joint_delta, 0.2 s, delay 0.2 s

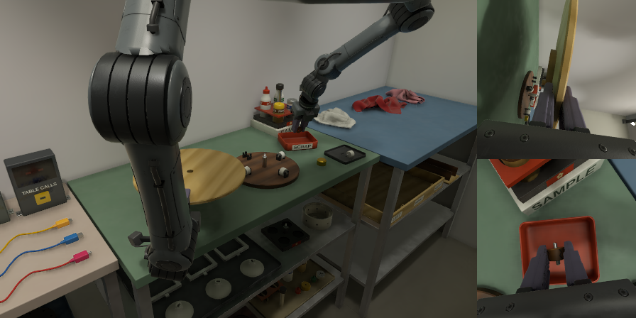R joints 43 45 -89 77 -24 -34 -71, 501 -314 73, 40 -6 -91, -14 -99 0, 25. L joints -45 23 -19 72 14 66 -75, 141 255 117, 92 -40 0, 0 1 100, 14. Torso joints 712. Base. Camera -534 423 569, 81 -37 -45, -42 -91 1

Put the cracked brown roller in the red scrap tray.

R485466491438531521486495 L503498501495500509501486 B500500500
